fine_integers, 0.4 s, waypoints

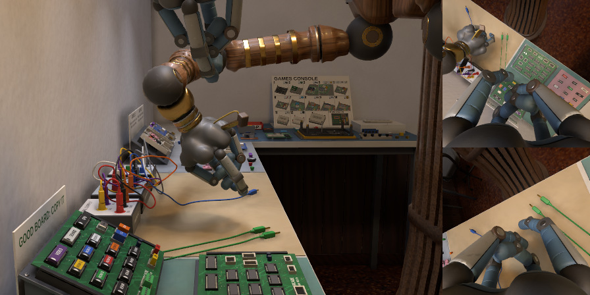R 476 75 92, -56 -19 -81, 77 25 -59, 0, tips 0 20 149, 20 0 179, 0 -25 106, -20 0 179. L 543 365 363, -23 -30 -93, -95 26 15, 0, tips 0 -20 148, 20 0 179, 0 24 107, -20 0 179. Base. Camera 581 1174 383, -6 -98 -18, -100 6 0
47583,7544,9204,-15723,-21757,7202,0,0,2017,14861,1979,40,17853,0,-2492,10568,-2017,16,17855,54306,36544,36334,17104,-21755,1329,0,0,-2032,14801,2006,-8,17888,0,2402,10684,-2013,-40,17917,0,0,0

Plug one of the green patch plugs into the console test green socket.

46730,13664,4710,-15734,-20600,7885,0,0,2586,14109,1912,47,17795,0,-2568,11294,-1982,76,17813,54319,36527,36338,17101,-21750,1339,0,0,-2631,14237,2022,5,17842,0,2536,11364,-2034,-16,17863,-2,-2,-2
